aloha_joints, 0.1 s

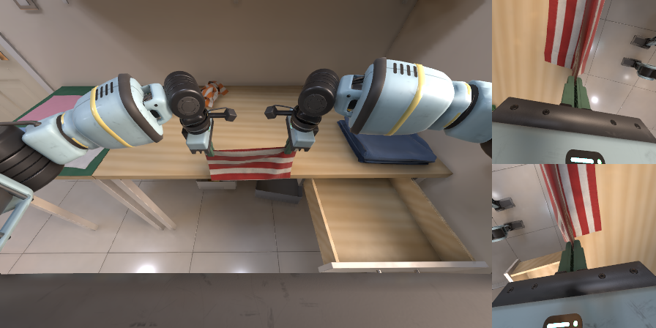R joints 123 34 -99 99 86 -75 -25, 549 -134 927, 18 7 -98, 98 1 18, 2. L joints 107 30 -79 99 75 -90 -24, 541 111 925, 17 -7 -98, -99 1 -17, 3. Torso joints 406. Base. Head 0 52. Camera 189 0 1305, 62 0 -78, 0 -100 0
[1.865, 0.531, -1.372, 1.729, 1.315, -1.576, -0.419, 0.02, 2.140, 0.591, -1.728, 1.732, 1.509, -1.318, -0.432, 0.02, 0.406, 0.000, 0.000, 0.000, 0.000, 0.899]

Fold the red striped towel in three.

[1.867, 0.543, -1.365, 1.767, 1.324, -1.590, -0.393, 0.00, 2.145, 0.605, -1.723, 1.771, 1.511, -1.328, -0.409, 0.00, 0.406, 0.000, 0.000, 0.000, -0.001, 0.899]
